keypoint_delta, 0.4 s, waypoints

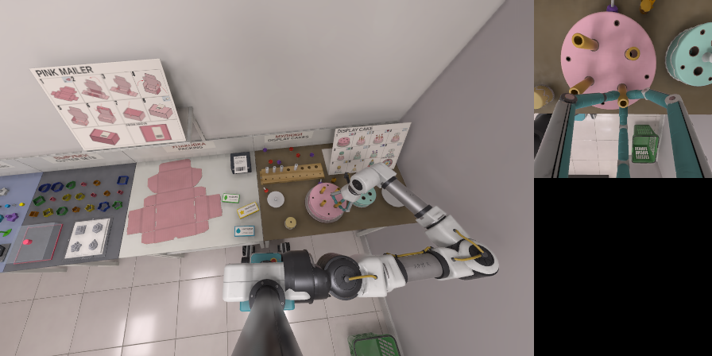R 365 971 303, 0 100 0, 92 0 -39, 12, tips 0 -13 198, 11 6 198, -10 7 198. Base. Camera 1109, -1 91 42, 100 1 0

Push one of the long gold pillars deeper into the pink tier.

R499500502503501498495501501t500521492i472485487m527482486 B500500500
